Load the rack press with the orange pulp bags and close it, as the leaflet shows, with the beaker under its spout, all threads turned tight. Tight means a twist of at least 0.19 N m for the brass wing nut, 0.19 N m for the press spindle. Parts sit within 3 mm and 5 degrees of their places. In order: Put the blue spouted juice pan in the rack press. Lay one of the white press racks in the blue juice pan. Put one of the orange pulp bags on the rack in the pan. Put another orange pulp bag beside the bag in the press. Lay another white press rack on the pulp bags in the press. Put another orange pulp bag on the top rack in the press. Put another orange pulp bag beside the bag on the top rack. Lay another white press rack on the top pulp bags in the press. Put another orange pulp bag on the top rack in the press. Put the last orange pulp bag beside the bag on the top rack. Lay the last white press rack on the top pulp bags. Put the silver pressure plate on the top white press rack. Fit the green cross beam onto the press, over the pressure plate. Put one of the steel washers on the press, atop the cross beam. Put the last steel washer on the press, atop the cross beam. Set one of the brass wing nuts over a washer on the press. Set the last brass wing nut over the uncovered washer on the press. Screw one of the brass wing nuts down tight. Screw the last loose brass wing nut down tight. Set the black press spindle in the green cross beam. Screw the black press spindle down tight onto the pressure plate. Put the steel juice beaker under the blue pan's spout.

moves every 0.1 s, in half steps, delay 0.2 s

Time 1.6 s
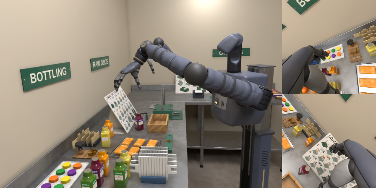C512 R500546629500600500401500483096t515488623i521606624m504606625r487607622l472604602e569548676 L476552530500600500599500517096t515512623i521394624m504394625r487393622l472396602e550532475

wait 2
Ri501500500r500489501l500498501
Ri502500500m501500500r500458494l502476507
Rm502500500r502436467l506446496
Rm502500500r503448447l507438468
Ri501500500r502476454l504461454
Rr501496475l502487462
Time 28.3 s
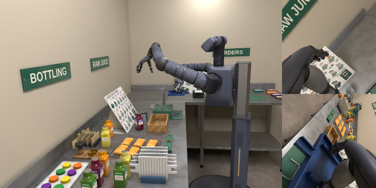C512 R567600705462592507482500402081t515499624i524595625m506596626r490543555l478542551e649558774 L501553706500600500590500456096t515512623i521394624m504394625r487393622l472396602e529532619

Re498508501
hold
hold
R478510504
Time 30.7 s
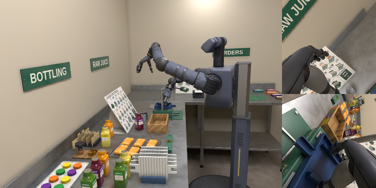C512 R539627712459591506483499402082t516498624i524595625m506595626r490543555l478542551e628569771 L501553706500600500590500456096t515512623i521394624m504394625r487393622l472396602e529533619

hold
hold
Lr500502500
Li501500500m501500500r500520501l501508504
Li502500500m502500500r501552487l503537506
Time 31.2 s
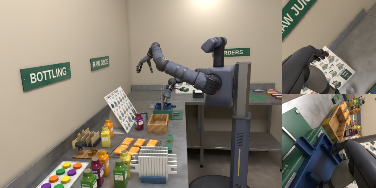C512 R539628712459591506483499402082t516498624i524595625m506595626r490543555l478542551e628569771 L501553706500600500590500456096t515512623i521394624m504394625r487393622l472396602e529533619

Lr502563458l507561486
Li502500500r502544447l507556457
Lr502516459l505528452
Lr501502485l501504470
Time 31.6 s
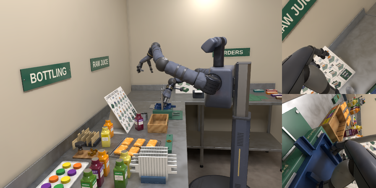C512 R539628712459591506483499402082t516498624i524595625m506595626r490543555l478542551e628569771 L501553706500600500590500456096t515512623i523395624m506394625r489459585l478457591e529533619

Ll500499493
Lr500500498l500500498
Lr500500498
L503502503503502497500r500500498
L505504506508504494500r500500498
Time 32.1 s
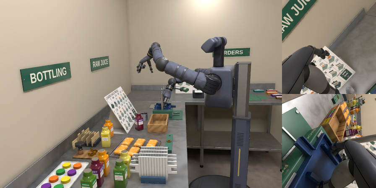C512 R539628712459591506483499402082t516498624i524595625m506595626r490543555l478542551e628569771 L501553706500600500590500456096t515512623i524395624m506394625r490460569l479461561e529533619

L506506506511506491500e491506487
L510508509514508488500e491506483
L513508512517510484500r500499499e489510480
L516508515522510482500e486516477
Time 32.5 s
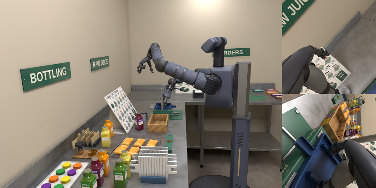C512 R539628712459591506483499402082t516498624i524595625m506595626r490543555l478542551e628569771 L503554708505600506588498453096t515512623i524395624m506394625r490460566l479461560e528534618

L520504517527510479500e483520472
L523500515531512474500e482520469
L525496514534512471500e482524463
L528488511537510467500e481526459
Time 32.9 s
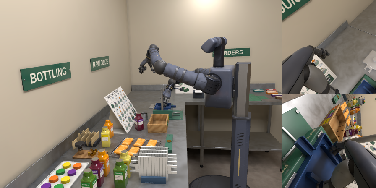C512 R539628712459591506483499402082t516498624i524595625m506595626r490543555l478542551e628569771 L508555712524594524583494444096t515512623i524395624m506394625r490460566l479461560e524538611

L529480507541510462500e481532452
L527468502546508460500e482532450
L524458497549504456500e485534447
L518446489552502453500e486538442
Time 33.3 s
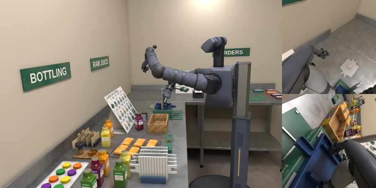C512 R539628712459591506483499402082t516498624i524595625m506595626r490543555l478542551e628569771 L514551715546577544577491437096t515512623i524395624m506394625r490460566l479461560e521542605

L509438478553500449500e488536442
L496428465554496445500e491536439
L483424453555492442500e495542434
L466422440557488438500e499544429
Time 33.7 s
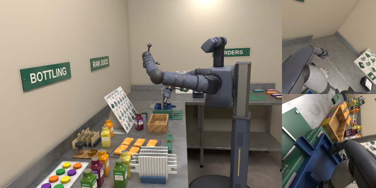C512 R539628712459591506483499402082t516498624i524595625m506595626r490543555l478542551e628569771 L517535712568528568573488432096t515512623i524395624m506394625r490460566l479461560e518551589

L448424424556482433500e503542428
L431430410554478433500e510538426
Re502500501 L416444397555474431500e514538427
L403462387553470428500
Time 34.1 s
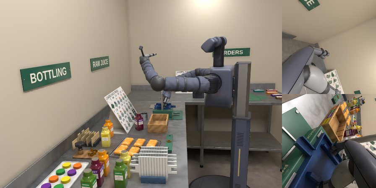C512 R539628712459591506483499402082t516498624i524595625m506595626r490543555l478542551e628569771 L509519699560474576574482435096t515512623i524395624m506394625r490460566l479461560e518558578

L394484376550468425500
L388510366546464424500e530534423
L387530355543460421500e532524428
L391554350540458418500e538520430
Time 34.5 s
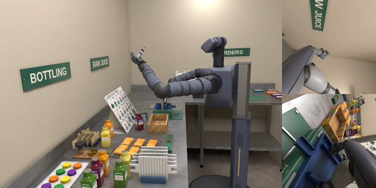C512 R539628712459591506483499402082t516498624i524595625m506595626r490543555l478542551e628569771 L485510673515425565573464442096t515512623i524395624m506394625r490460566l479461560e522565561

L402576342540456418500
L418592337542452417500
L436608332545448415500
L458612330550446417500
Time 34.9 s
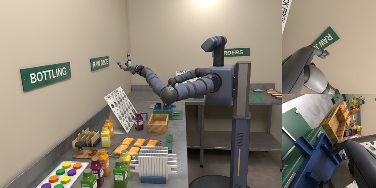C512 R539628712460591506483499402082t516498624i524595625m506595626r490543555l478542551e628568771 L460524639449421535561438450096t515512623i524395624m506394625r490460566l479461560e530569545

L479612328558442419500
L501604331567436424500
L520586345574430435500
L531566369576430448500
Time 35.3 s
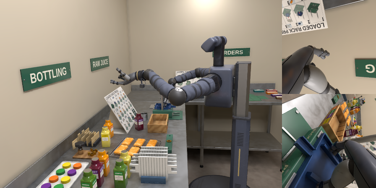C512 R539628712460591506483499402082t516498624i524595625m506595626r490543555l478542551e628568771 L451549600409464481540428444096t515512623i524395624m506394625r490460566l479461560e540569533

L534544395575432460500
L534526416571432472500
L532516435567434481500
Re501500502 L531508447563438486500e503488497
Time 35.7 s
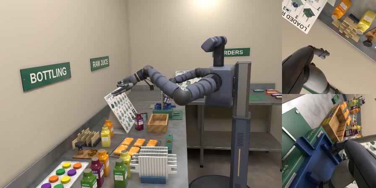C512 R539628712459591506483499402082t516498624i524595625m506595626r490543555l478542551e628568771 L458565572428521434549448430096t515512623i524395624m506394625r490460566l479461560e545567528

L529502459560440489500e501488496
L527496466556442494500e498494499
L522494475552446495500e497494503
L519492479547448496500e497494503
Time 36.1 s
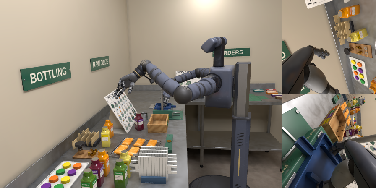C512 R539628712459591506483499402082t516498624i524595625m506595626r490543555l478542551e628568771 L467568560469563429578475443096t515512623i524395624m506394625r490460566l479461560e546565528

L518490482545450497500e501494502
L519490487540454498500e499492502
L518490489537458497500
L516488490532460497500
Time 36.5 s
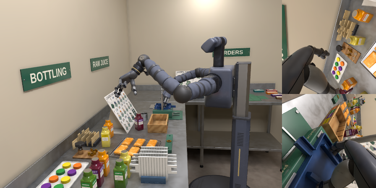C512 R539628712459591506483499402082t516498624i524595625m506595626r490543555l478542551e628569771 L472567557494585448594488469096t515512623i524395624m506394625r490460566l479461560e546564528

L513488491528464496500
L512490495526468497500
L510492495521472498500
L509492497518476497500
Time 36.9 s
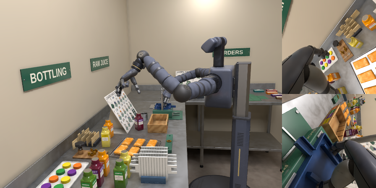C512 R539628712459591506483499402082t516498624i524595625m506595626r490543555l478542551e628569771 L475565556508595469599489493096t515512623i524395624m506394625r490460566l479461560e545563528

L507492496516482496500
L505494497513486500500
L505496497509488499500
L504498499504492499500
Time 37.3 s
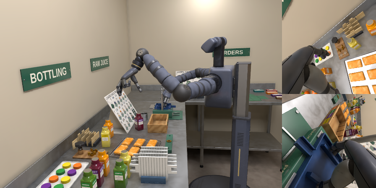C512 R539628712459591506483499402082t516498624i524595625m506595626r490543555l478542551e628569771 L477564556513598482599488507096t515512623i524395624m506394625r490460566l479461560e545563528

hold
L500498500500500500500
hold
hold
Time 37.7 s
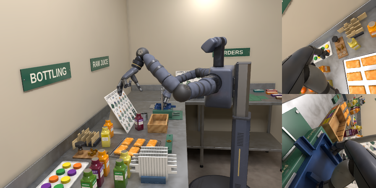C512 R539628712459591506483499402082t516498624i524595625m506595626r490543555l478542551e628569771 L477564556514598485599487510096t515512623i524395624m506394625r490460566l479461560e545563528

hold
R500500500t501521501i499489501m500490500
Rt500499500i500499500m500499500
Rt500499500i500502500m500502500
Rt500498500i500503500m500503500
R502500501t500498500i500504500m500504500
Rt500495500i500508500m500507500r500499502l500499501
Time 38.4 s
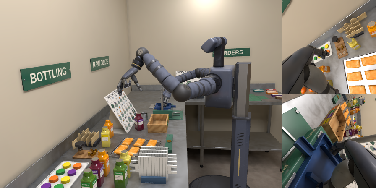C512 R539628712459591506483499402087t516495624i524597625m506597626r490543555l478542551e628569771 L477564556514598485599487510096t515512623i524395624m506394625r490460566l479461560e545563529

Ri500506500m500505500r500498506l501497503
Rt500497500i500503500r500499505l500499504
Ri500499500m500501499r500499503l501499503
Rr500499505l501500506
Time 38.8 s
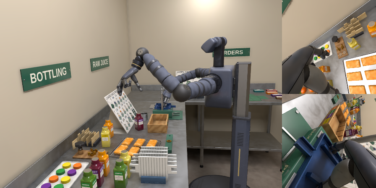C512 R539628712459591506483499402096t516490624i524605625m506603626r490541559l478540553e628569771 L477564556514598485599487510096t515512623i524395624m506394625r490460566l479461560e545563529

R509482499r500499505
R522452496
R535424494
R546410493r500500501 L502500499
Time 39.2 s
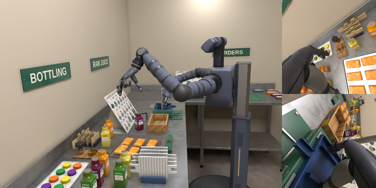C512 R541623712459591506483499402096t516490624i524604625m506604625r490540565l479539559e630567772 L477564556514598485599487510096t515512623i524395624m506394625r490460566l479461560e545563529

R549406490
R546404487
R535414467e513462500
R522436434501500498500e479456494
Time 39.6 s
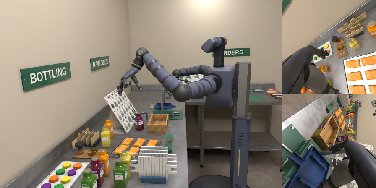C512 R550606710459591506483499402096t516490624i524604625m506604625r490540566l479539559e637562773 L477564556514598485599487510096t515512623i524395624m506394625r490460566l479461560e545563528

R511460417503508497500e452452485
R502478423507520496500
R499488443511532497500
R500494460516544496500
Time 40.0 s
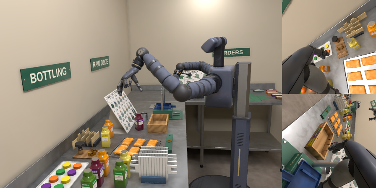C512 R554594697461591510478501402096t516490624i524604625m506604625r490540566l479539559e634553772 L477564556514598485599487510096t515512623i524395624m506394625r490460566l479461560e545563528

R499496470518552495500
R497496474519556493500
R495496475515554492500
R494496479510552486500e438444437
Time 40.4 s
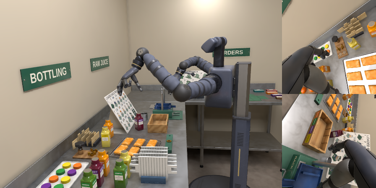C512 R554592689471590533448514416096t516490624i524604625m506604625r490540566l479539559e621540765 L477564556514598484599487510096t515512623i524395624m506394625r490460566l479461560e545563528

R494498486504552480500e449454442 Le502494499
R494498492499552477500
R493498496493550475500
R492498498492550472500
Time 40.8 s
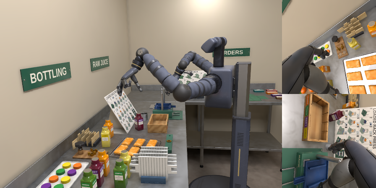C512 R554592686497589545423527443096t516490624i524604625m506604625r490540566l479539559e607528752 L477564556514598485599487510096t515512623i524395624m506394625r490460566l479461560e545562528

R492500498492550472500
R494500498494548473500
R494500498494548473500
R494500498494548473500e479500479
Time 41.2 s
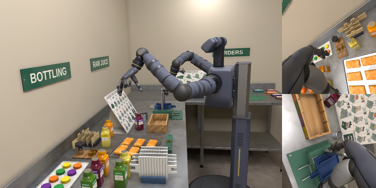C512 R554591685534588533413543476096t516490624i524604625m506604625r490540566l479539559e599527744 L477564556514598485599487510096t515512623i524395624m506394625r490460566l479461560e545562528

R496500499494538479500
R498498499497518491500
hold
hold
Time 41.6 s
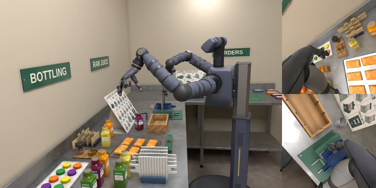C512 R553591684554582518417555496096t516490624i524604625m506604625r490540566l479539559e596527741 L477564556514598485599487510096t515512623i524395624m506394625r490460566l479461560e545562528

hold
R498502501497520489500 L461510476500498500500t500492501i500511501m500508500
R496502501494542477500 L425522450500496500500t500488501i500515501m500512500
R494504500494550473500 L414532432496486501500t500488501i500514500m500512500
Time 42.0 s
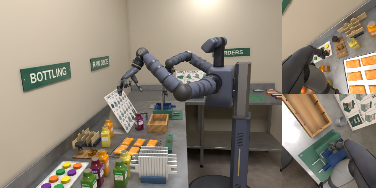C512 R554591684554582517417556497096t516490624i524604625m506604625r490540566l479539559e596527741 L477564555514598485599487510096t515512623i524395624m506394625r490460566l479461560e545562528

R494502500494550473500 L425534423491476501500t500488500i500511500m500512500
R498502501492550472500e489512496 L449538413487466500500t500487500i500512500m500512500
R499502504494550473500 L472544408485462502500t500487500i500513500m500512500
R497502510494550473500 L486554408483460501500t500488500i500512500m500512500
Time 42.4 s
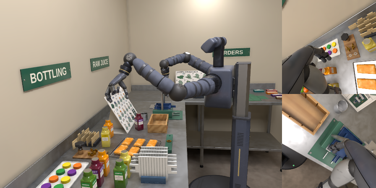C512 R553591682571570489433571521096t516490624i524604625m507603625r490540566l479539559e593530740 L460571540517597483596487523071t515497624i524413625m506409625r490460566l479461560e540563533

R496504507492550472500 L496560409484458499500t500489500i500512500m500512500
R498504501492550472500 L505562407484458497500t500490500i500512500m500512500
R500508508492552470500 L514562406485460495500t500491500i500511500m500512500
R498508514490554470500i500499501e510518522 L518560413485460493500t500491500i500506500m500511500
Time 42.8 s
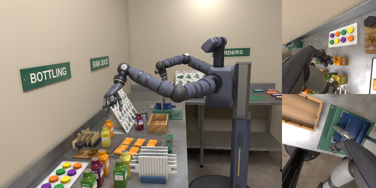C512 R554590680574554460459583537096t516490624i524604625m506604625r490540566l479539559e591533741 L458582520523595479585491552040t515482624i524429626m506425625r490460566l479461560e540564533

R496508513490554470500e512516522 L523558419485462493500t500491500i500504500m500505500
R499504502490552470500e516516524 L534554416487462494500t500496500m500504500
R507502496492550472500 L550550411488460492500t500496500i500501500
R509500497494548473500e523528534 L564542415488460490500t500497499i499502499m500503499l500500499
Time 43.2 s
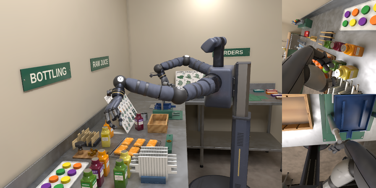C512 R553591681559534427498591540096t516490624i524603625m506604625r490540566l479539559e594538747 L464597499536591478563494578019t515471625i524438626m506436625r490460566l479461560e541568532

R507500498492548472500e525546541 L573536426490462491500t500498500i499500500m500501500
R504500489488550478500e528558544 L581532435490462491500i500499500
R502498471486550483500e531556541 L585528440491462489500
R495490446488544492500e519554527 L591526442493462488500
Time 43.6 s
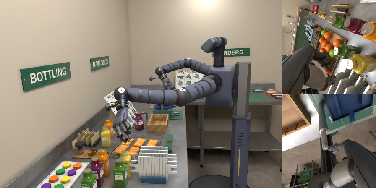C512 R553591678534519408528591530096t516490624i524603625m506604625r490540566l479539559e600547755 L480605482548586483537497593016t515469624i523438625m506438625r490460566l478461559e545569528

R485484424488534498500e496538505 L587524447495466490500
R470480413492520500500e467526479 L554516468496478493500
R454478411e439510452 L518506489
R431476425e426502434
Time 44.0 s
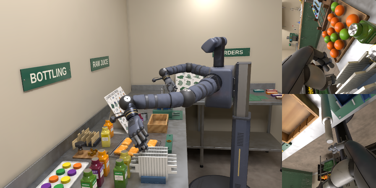C512 R549587664510511401537592514096t516490624i524603625m506604625r490540566l479539559e599555756 L497609472557582492514500599016t515469624i524437625m506438626r490460566l478461559e550569524

R413474442e425512425
R404474466
R406478486
R440486498
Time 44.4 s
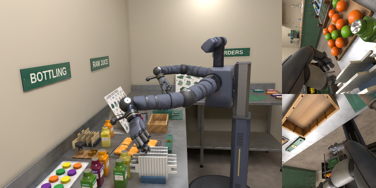C512 R531582651510511401538592514096t516490624i524603625m506604625r490540566l479539559e583557741 L497610472557582492514500599016t515469624i524437625m506438626r490460566l478461559e550569525

R479496500
hold
R503498503
hold
